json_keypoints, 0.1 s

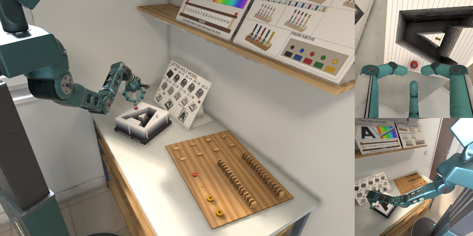R 619 206 970, 2 -1 -100, -97 24 -3, 33, tips 0 -24 136, 21 12 136, -21 12 137. Base. Camera -273 -758 1713, 67 49 -55, 60 -80 1
{"arm": {"points": [615.8, 207.1, 1090.0, 644.1, 199.4, 970.7, 593.0, 212.1, 969.4], "thumb": [0.0, -24.3, 136.3], "index": [21.4, 12.4, 136.3], "middle": [-21.5, 12.4, 136.6]}, "base": [0.0, 0.0, 0.000]}

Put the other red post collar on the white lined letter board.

{"arm": {"points": [616.9, 201.1, 1089.8, 644.5, 192.7, 970.3, 593.5, 205.8, 969.2], "thumb": [0.0, -24.1, 135.7], "index": [21.3, 12.4, 136.2], "middle": [-22.0, 12.9, 136.9]}, "base": [0.1, 0.0, 0.000]}
